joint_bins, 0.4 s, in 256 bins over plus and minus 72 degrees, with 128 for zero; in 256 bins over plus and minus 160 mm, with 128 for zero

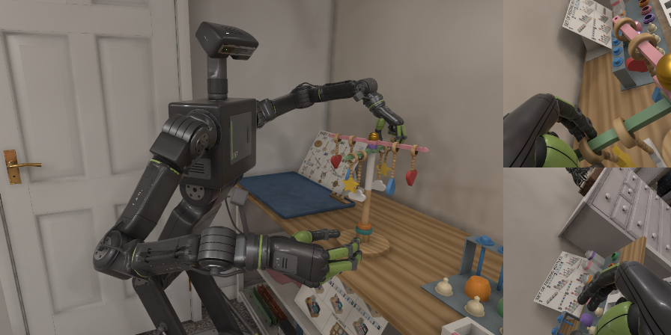R joints -16 39 31 115 93 -35 51, 461 -372 1100, 57 82 0, 82 -57 -8, 30, tips 15 24 125, 24 69 126, 6 69 125, -10 40 66, -22 39 59. L joints 118 67 -106 98 94 -62 12, 524 328 1147, 1 0 -100, -94 33 -1, 28, tips 16 -25 124, 23 -66 125, 6 -70 125, -10 -40 61, -21 -40 55. Torso joints 475. Base. Camera 510 -932 1383, -36 89 -27, 93 37 0

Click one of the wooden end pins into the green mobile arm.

128 128 128 128 128 128 128 81 128 128 128 128 128 128 128 128 128 128 128 128 128 128 128 128 128 128 128 128 128 128 36 128 130 128 129 126 129 128 128 128 128 127 126 127 127 126 128 128 128 128
